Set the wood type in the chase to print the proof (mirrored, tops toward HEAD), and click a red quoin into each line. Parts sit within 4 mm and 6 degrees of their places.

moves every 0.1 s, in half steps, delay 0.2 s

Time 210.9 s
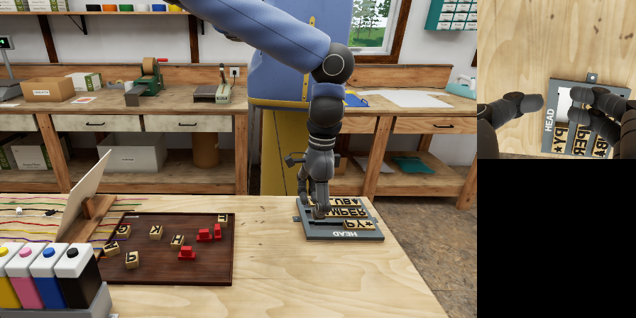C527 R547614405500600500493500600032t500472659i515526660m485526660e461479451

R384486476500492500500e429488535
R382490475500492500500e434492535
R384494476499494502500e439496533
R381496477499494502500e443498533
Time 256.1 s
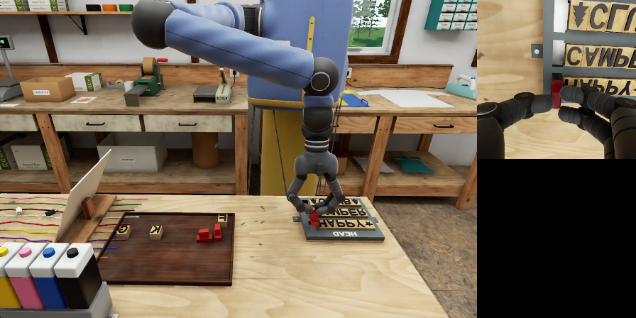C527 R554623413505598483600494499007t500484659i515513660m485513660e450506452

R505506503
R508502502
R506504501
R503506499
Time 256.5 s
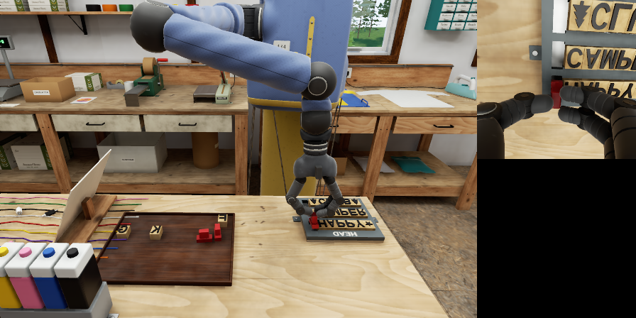C527 R554625413506598483600493498007t500484659i515513660m485513660e449508452

R499504502
R496500503
R498498508
R501498512
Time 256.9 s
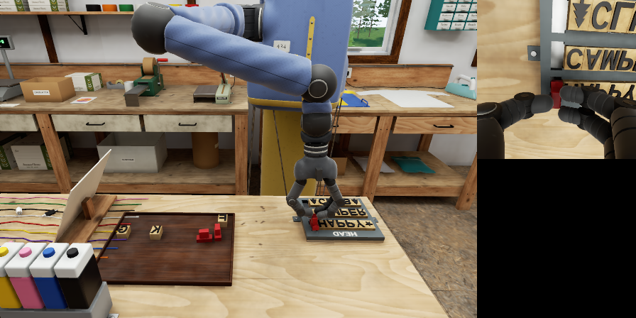C527 R554626413506598483600493498007t500484659i515513660m485513660e449509452

R501498510504498502500
R503500504511498501500
R505500496518498501500
R504502493521500502500e526492489
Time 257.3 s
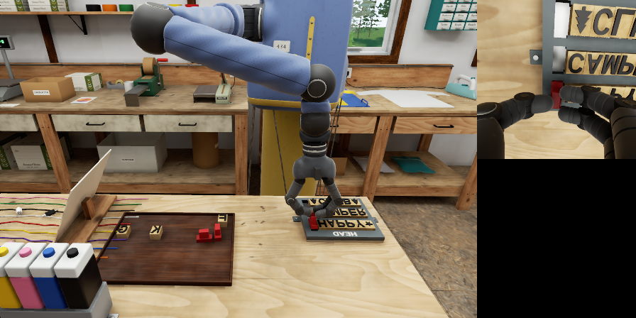C527 R554626414506599484600494499007t500484659i515513660m485513660e449509452

R506502494520500506500e541472483
R506500497513500509500e548468483
R505502498507500508500e546476486
R504504500503500506500
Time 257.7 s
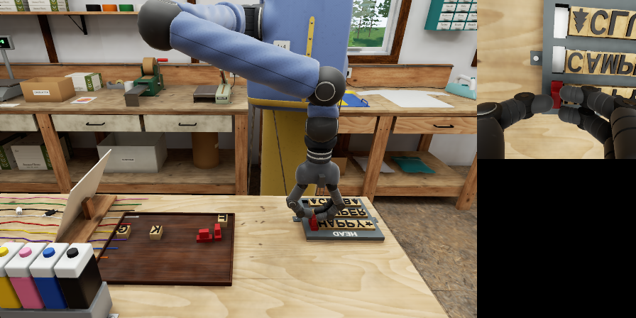C527 R554627413503600499600497499007t500484659i515513660m485513660e455506450

R503504499500500504500
hold
hold
hold
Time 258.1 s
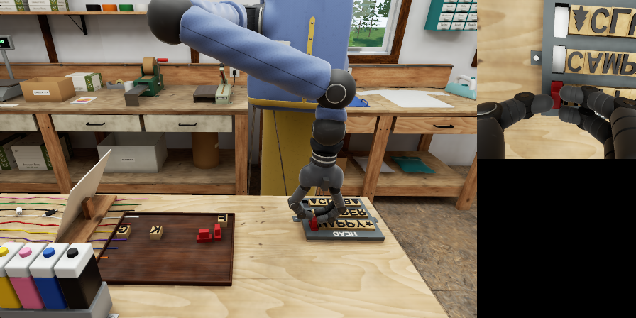C527 R555628413499600501600501499007t500484659i515513660m485513660e461503448

R504502502t500515489i500488493m500489494
R504506502t500522484i500483489m500483490
R502508501t500523483i500481489m500482490
R502506501t500524483i500480488m500481489
R502510501
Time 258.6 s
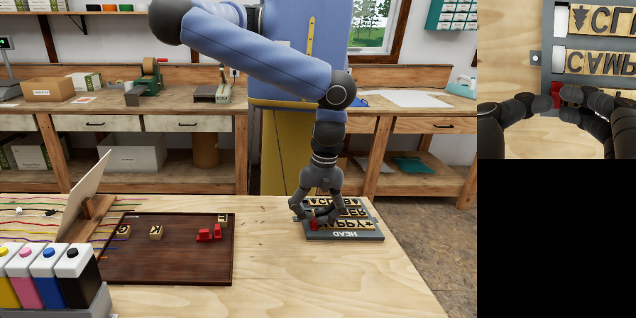C527 R555629413499600501600501499007t500484659i515513660m485513660e462503447

R502514501
R501518503
R502520501
R502524501
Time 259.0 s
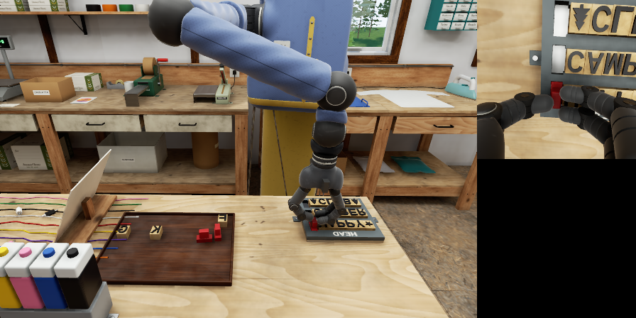C527 R555630413499600501600501499007t500485659i515513660m485513660e462504447

R502528501
hold
hold
R502520501
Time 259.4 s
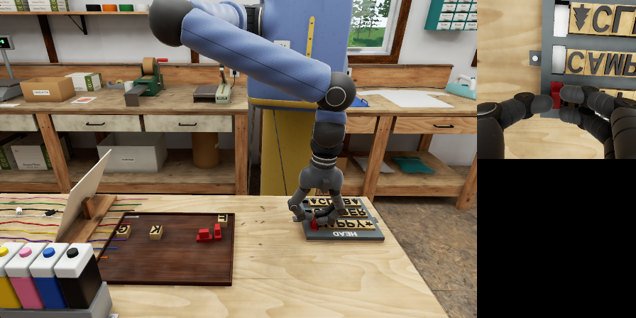C527 R555630413499600500600501499007t500484658i515513660m485513660e462504447

R502512501
R502504501
R502500501
R502496501
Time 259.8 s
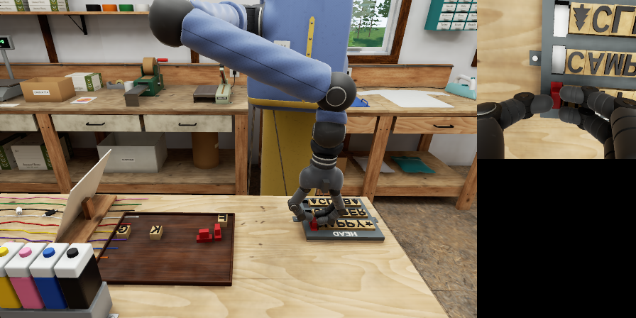C527 R555630413499600501600501499007t500484659i515513660m485513660e462504447

R502494501
R502494501t500523483m500480488
hold
hold
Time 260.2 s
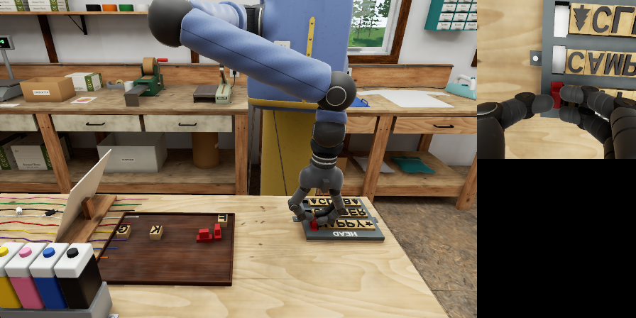C527 R555629413499600501600501499006t500485660i515513661m485514661e461504448

Rt500512492i500489494m500489494
R502496501t500501500i500499500m500499500
R502494501t500498500i500502500m500502500e503486499
R502490501t500497500i500503500m500503500e510472499
R504484502t500495500i500505500m500505500e507470499
R504484502i500504500e504474500
R500488500t500498499i500502499m500502499e504482500
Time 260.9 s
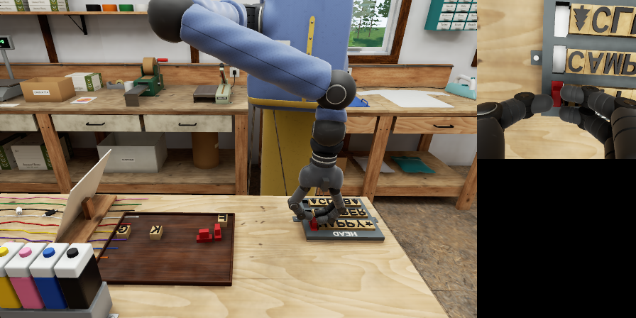C527 R555629413499600500600501499009t500483660i515515661m485515661e462500447

R502496501t500500499
hold
hold
R496486500500490500500
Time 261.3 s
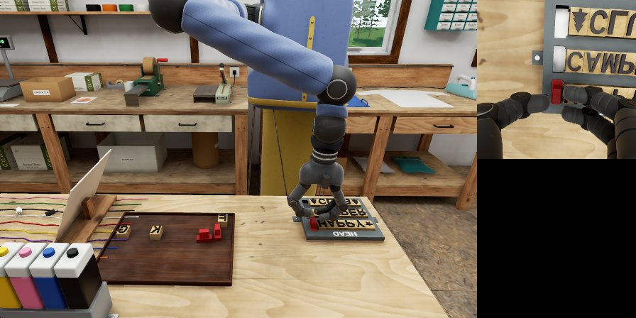C527 R555627413499600501600501499016t500480659i515518660m485518660e463496447

R487476500500480500500
R465468497500464500500
R442466494501450498500
R414464487501440498500e438450530
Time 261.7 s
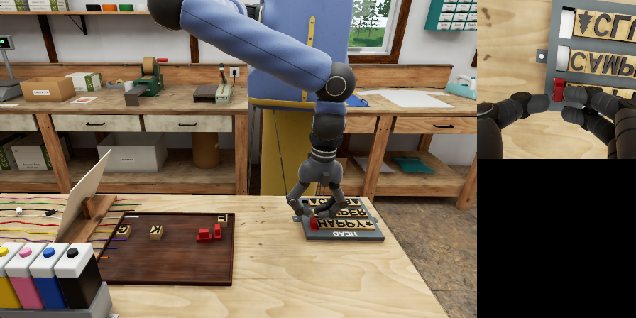C527 R553624412499600500600501506015t500480659i515518660m485518660e462494448

R391470487501432498500e430448537
R381476484500426500500e428454541
R378484482500422500500e429458543
R377492484500422500500e433464544
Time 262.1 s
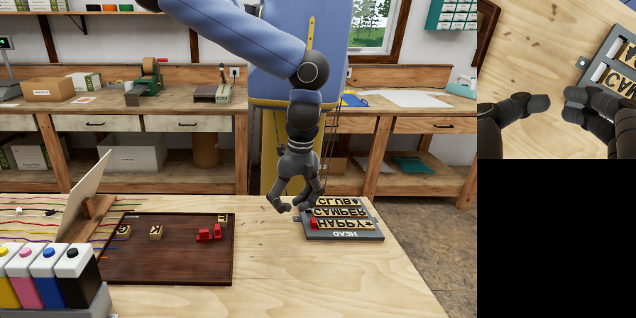C527 R535618410500600500588500548015t500480659i515518660m485518660e449483455

R377496484500422500500e439472542
R381504484500424500500e445478539
R386510484500428500500e450490534
R400514487500436500500e447514531
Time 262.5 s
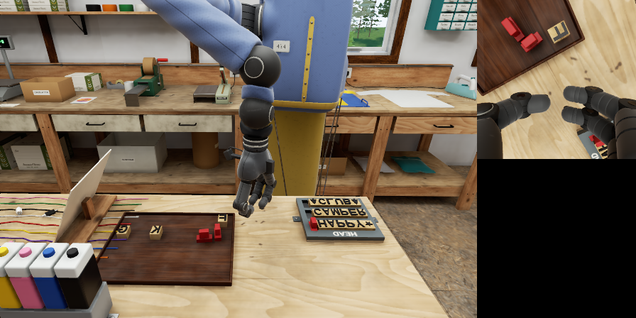C527 R508616406500600500547500588015t500480659i515518660m485518660e434474464

R414520490500446500500e450532525
R434522492499462502500e458542518
R455520494499476502500e469546511
R476518498499488502500e482536504
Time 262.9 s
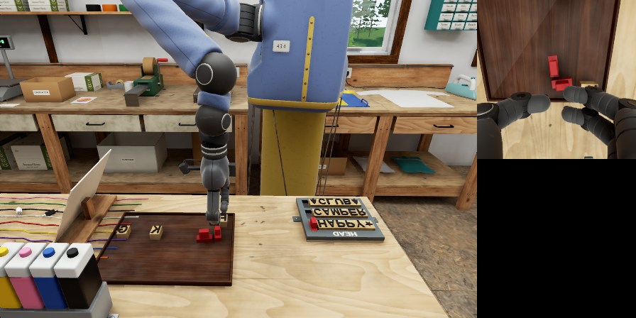C527 R486619402501600500501500600015t500480659i515518660m485518660e423475471

R491512500
R500504500
hold
hold
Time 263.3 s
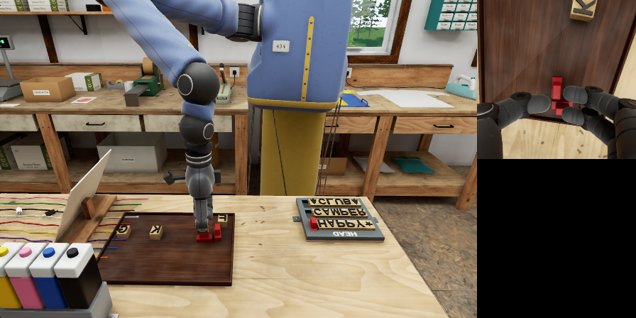C527 R479624401500600500490500599015t500480659i515518660m485518660e418481473

R503506504
R503516504
R503520504502498501500
R504518502
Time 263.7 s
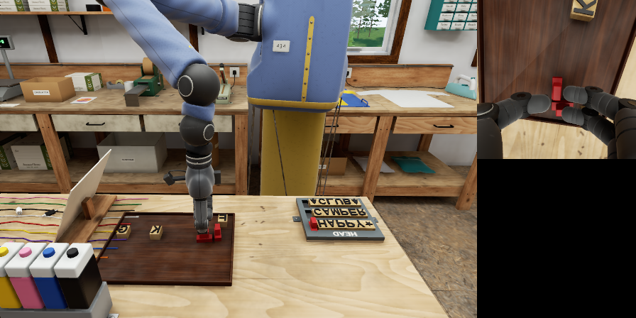C527 R479625401500600500490500599015t500480659i515518660m485518660e418482473

R504514502500500500500
R501510503
R501506503
R502504501
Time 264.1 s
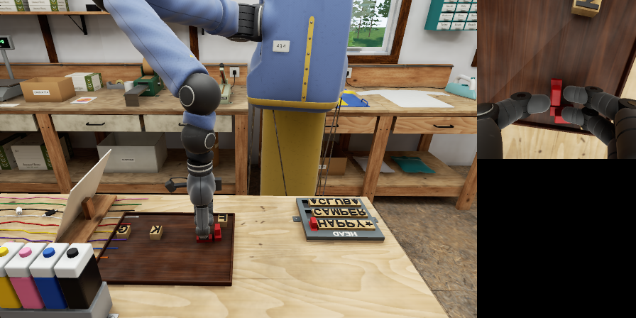C527 R479629402500600501489499599015t500480659i515518660m485518660e419485472

hold
hold
Rt500505500i500496500m500496500
Ri500495500m500495500
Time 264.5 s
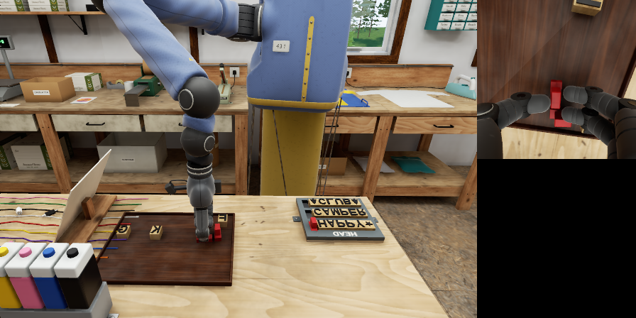C527 R479631402500600500489500599015t500480659i515518660m485518660e419486472

Rt500505500i500495500m500495500
Rt500501500i500495500m500495500
Rt500501498i500498499m500499499
Rt500502497i500498498m500498498
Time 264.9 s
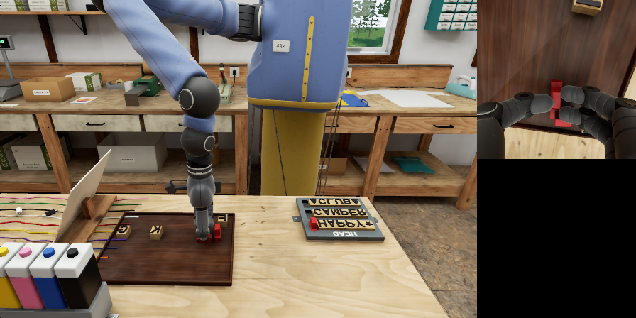C527 R479631402500600500489500599008t500484659i515514661m485514660e419486472

Rt500504497i500497498m500498498
R502492501t500504498
R504486502t500505498m500497499
R504476502i500496498
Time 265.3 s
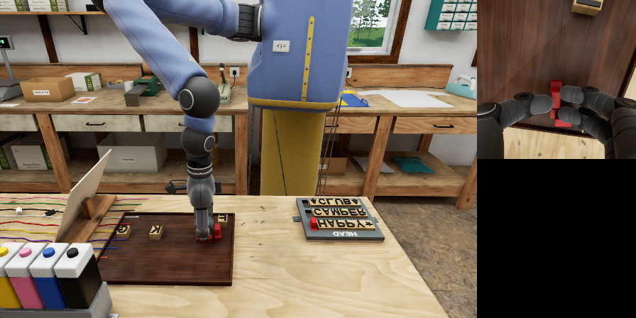C527 R479631402500600500489500599007t500484658i515513660m485513660e419486472

R502468501t500505498m500496499
R502462501
R502462501t500506497i500495498m500495498
R502474501
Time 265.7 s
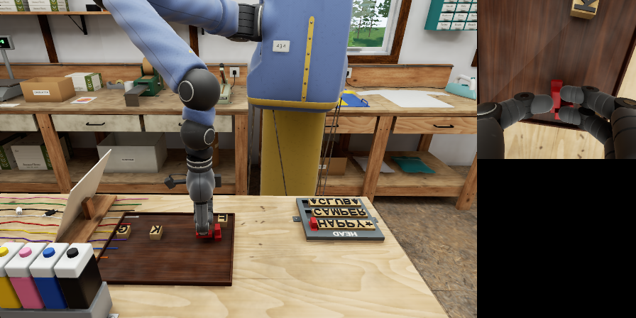C527 R479626402500600500489500599007t500484659i515513660m485514660e418484473

Rt500507496i500494497m500494497
R504496502
Rt500509495i500493496m500493496
R504494502500498500500
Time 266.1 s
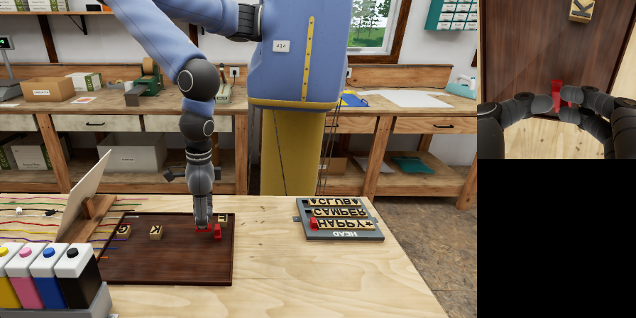C527 R479622402500600500489500599007t500484659i515513660m485513660e417481474

R507486504500492500500
R517474507500484500500
R539466512500470500500t500510494i500491496m500492496e520472493
R562462520503456499500e533464486
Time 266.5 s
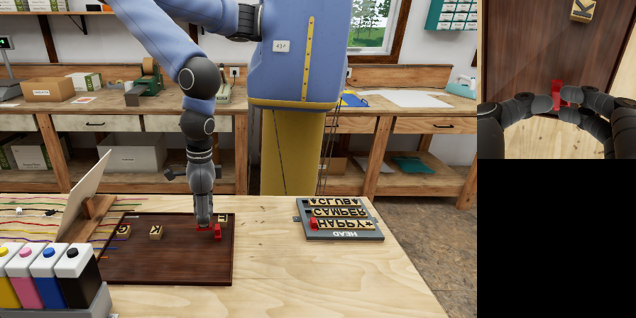C527 R480620402500600500485500599007t500484659i515513660m485513660e418480474

R591462529504446497500t500511493i500491495m500491495e547468476
R613466536505442496500e557470470
R623476541508436493500t500512493i500490495m500490495e565478464
R626484541509432491500e571484461
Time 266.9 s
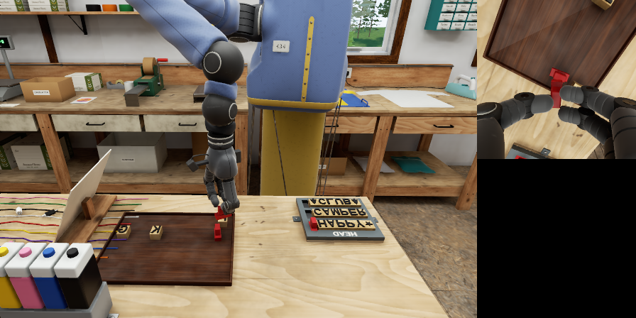C527 R495613407501600502453499588007t500484659i515513661m485513660e424472471

R629494540507432490500e574492460
R626502541506434489500e576498459
R623510541507436488500e576510459
R618516539507440488500e575514461
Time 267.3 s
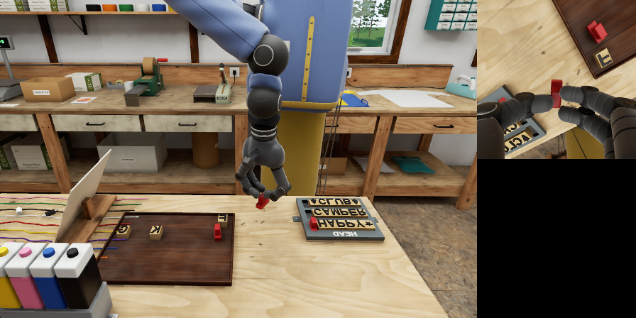C527 R522611416504600508416498554006t500484659i515513661m485513661e440467463

R603524533507446488500e568520466
R586526526504454488500e558522472
R564530521503468490500e542528477
R543530517501482494500e530528482
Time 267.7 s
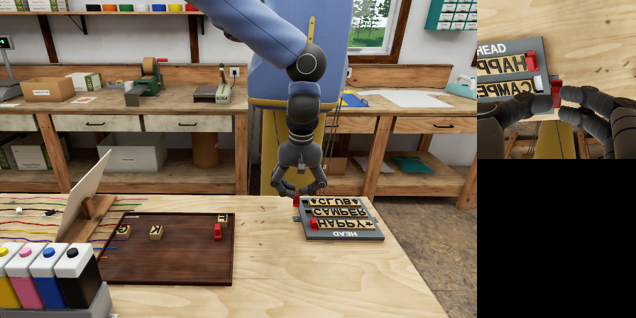C527 R545615423506599515401504514006t500484659i515513661m485513661e457469455

R524524511500492496500
R512516504
R504506502500500500500
hold
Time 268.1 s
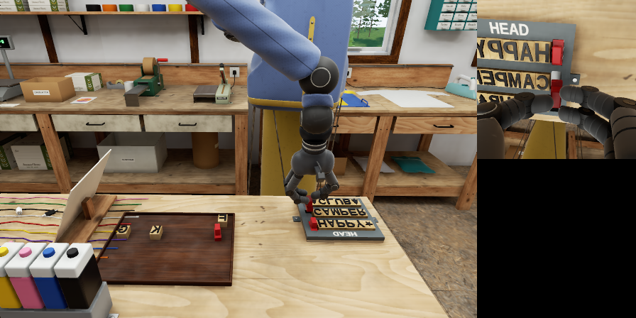C527 R553621426508598517400508501006t500484659i515513661m485513661e464473451

hold
R502498501
R502502501496502498500
R502508501493502496500
R502510501
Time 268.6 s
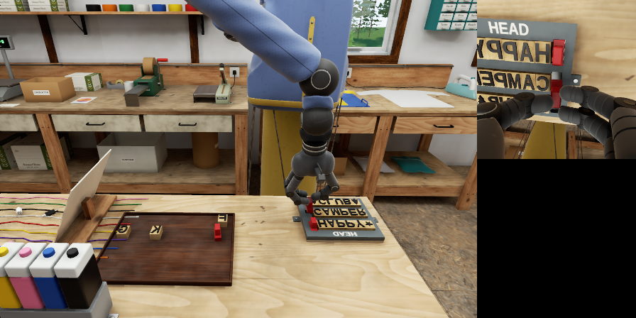C527 R554622426508598517400508501006t500484659i515513661m485513661e465474451

R504508502496500498500
R505508503
R505506503
R506502501
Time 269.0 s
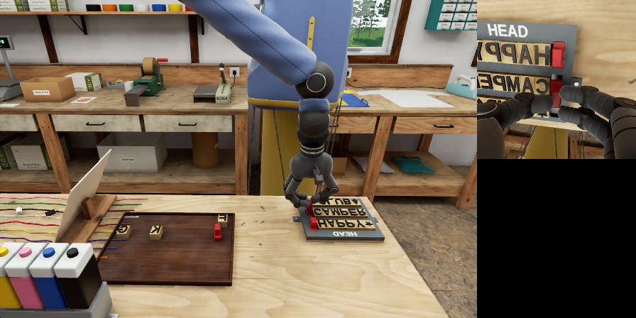C527 R554624426510599514401510502006t500484659i515513661m485513661e463476451

R504504500
R502506501
R497504501
R496498498
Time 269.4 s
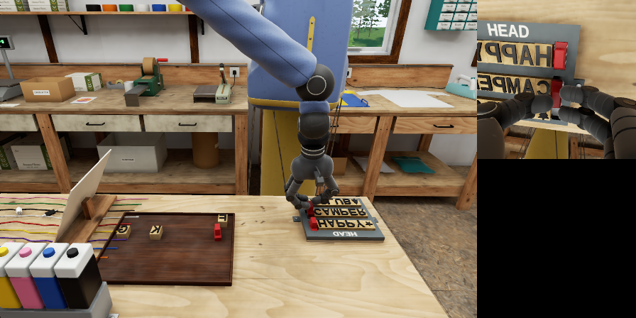C527 R554626426510599513401510502006t500484659i515513661m485513661e463477451

R498498495
R500498491
R503498495495500502500
R504500502486502501500
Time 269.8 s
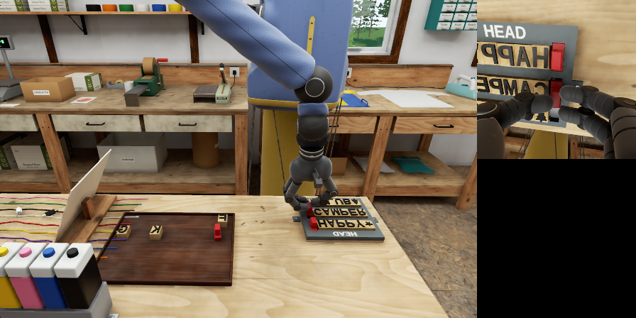C527 R553626426511599513401510502006t500484659i515513661m485513661e463478451

R503500506481502501500
R502500508479502505500
R505502507483502507500
R508502507488500509500
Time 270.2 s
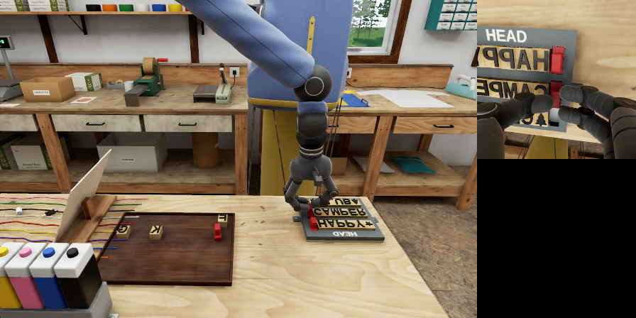C527 R554627425510599506401510502006t500484659i515513661m485513660e462477451

R507504504493500508500
R505506503497500505500
R504504502
hold
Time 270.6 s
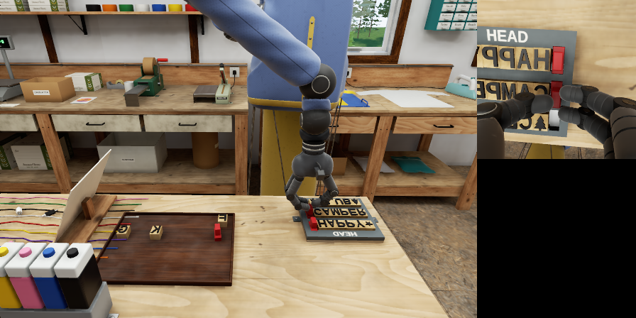C527 R554628426505600496400505501006t500484659i515513661m485513660e467475450

hold
R504502502t500515490i500488492m500488493
R504506502t500522484i500482488m500482489
R502508501t500523483i500481487m500481488
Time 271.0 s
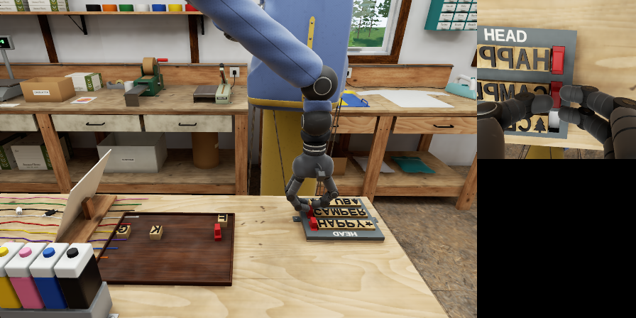C527 R554629426504600496400504501006t500484659i515513661m485513661e468476450

R502508501t500524483i500480488m500480488
R502512501
R502514501
R502518501
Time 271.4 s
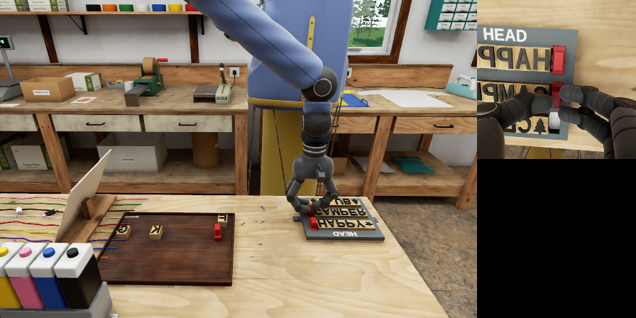C527 R555629426504600496400504501006t500484659i515513661m485513660e468476450

R502520501
R502524501
R502528501
hold
